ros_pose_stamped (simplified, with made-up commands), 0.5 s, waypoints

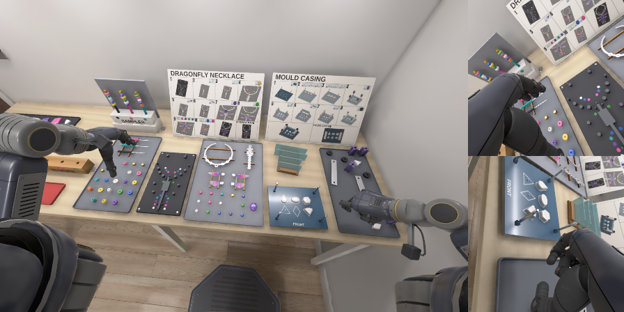R 355 -374 66, 13 -16 -98, 55 83 -7, 16, tips 17 25 106, 17 68 108, 7 44 74, -10 40 66, -21 39 60. L 404 368 230, 0 0 -100, -100 0 0, 96, tips 15 12 123, 21 -106 124, 4 -106 125, -13 -107 122, -28 -104 102. Base. Camera 106 7 664, 60 5 -79, 9 -100 0
right_pose: {position: {x: 0.3551, y: -0.3739, z: 0.0662}, orientation: {x: 0.282, y: 0.954, z: -0.060, w: 0.087}}
right_gripper: {position: 0.0156}
right_thumb: {thumb_x: 0.0175, thumb_y: 0.0252, thumb_z: 0.1059}
right_index: {index_x: 0.0175, index_y: 0.0682, index_z: 0.1076}
right_middle: {middle_x: 0.0065, middle_y: 0.0436, middle_z: 0.0737}
right_ring: {ring_x: -0.0096, ring_y: 0.0400, ring_z: 0.0659}
right_little: {little_x: -0.0210, little_y: 0.0393, little_z: 0.0596}
left_pose: {position: {x: 0.4037, y: 0.3681, z: 0.2301}, orientation: {x: 0.707, y: -0.707, z: -0.001, w: 0.001}}
left_gripper: {position: 0.0960}
left_thumb: {thumb_x: 0.0151, thumb_y: 0.0120, thumb_z: 0.1231}
left_index: {index_x: 0.0211, index_y: -0.1057, index_z: 0.1242}
left_middle: {middle_x: 0.0040, middle_y: -0.1062, middle_z: 0.1253}
left_ring: {ring_x: -0.0125, ring_y: -0.1069, ring_z: 0.1215}
left_little: {little_x: -0.0281, little_y: -0.1044, little_z: 0.1022}
base: {forward: 0.0000, left: 0.0000, turn_left: 0.000}

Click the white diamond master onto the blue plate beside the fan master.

right_pose: {position: {x: 0.3465, y: -0.4225, z: 0.0484}, orientation: {x: 0.527, y: 0.838, z: -0.108, w: 0.090}}
right_index: {index_x: 0.0175, index_y: 0.0681, index_z: 0.1077}
right_middle: {middle_x: 0.0065, middle_y: 0.0436, middle_z: 0.0738}
right_ring: {ring_x: -0.0096, ring_y: 0.0402, ring_z: 0.0654}
right_little: {little_x: -0.0216, little_y: 0.0391, little_z: 0.0590}
left_pose: {position: {x: 0.4035, y: 0.3679, z: 0.2300}, orientation: {x: 0.707, y: -0.707, z: -0.001, w: 0.001}}
base: {forward: 0.0001, left: 0.0001, turn_left: 0.000}
